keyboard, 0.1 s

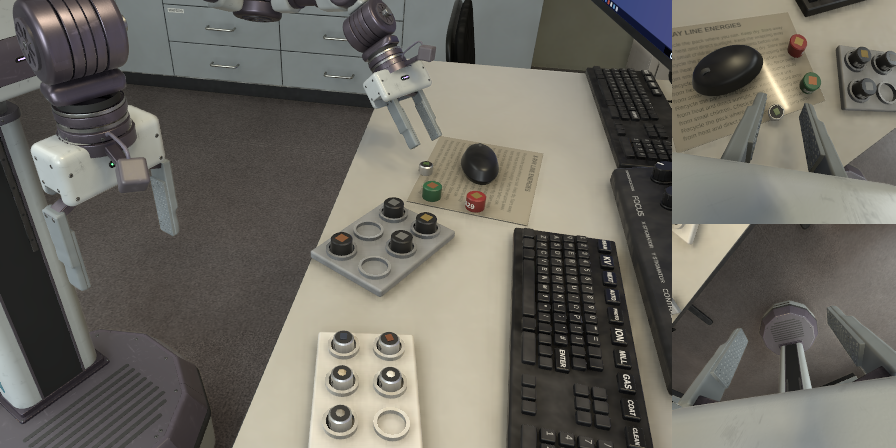R -222 402 513, 0 100 0, -61 0 -79, 104. L 156 513 950, 43 71 -56, -79 0 -61, 42. Camera 579, 0 59 81, 100 0 0

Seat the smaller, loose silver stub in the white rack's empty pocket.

R> w1 L> d1 f6 s1
